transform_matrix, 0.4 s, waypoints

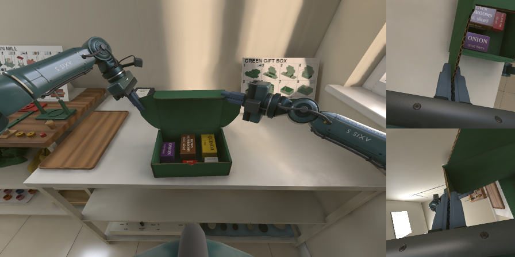R 552 -103 259, 57 82 -7, -10 -1 -99, 2. L 596 193 190, 2 -41 -91, -100 -1 -2, 2. Base. Head 0 39. Camera 114 0 477, 78 0 -63, 0 -100 0
right matrix: 0.816 -0.103 0.569 0.552 -0.573 -0.011 0.820 -0.103 -0.078 -0.995 -0.068 0.259; gripper: 0.002
left matrix: 0.005 -1.000 0.025 0.596 -0.912 -0.014 -0.409 0.193 0.409 -0.021 -0.912 0.190; gripper: 0.002
base: 0.000 0.000 0.000
head: -0.001 0.681

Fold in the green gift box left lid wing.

right matrix: 0.737 -0.446 0.508 0.556 -0.573 -0.012 0.820 -0.102 -0.359 -0.895 -0.264 0.276; gripper: 0.000
left matrix: -0.002 -1.000 0.023 0.596 -0.912 -0.008 -0.410 0.189 0.410 -0.021 -0.912 0.190; gripper: 0.000
head: -0.002 0.681
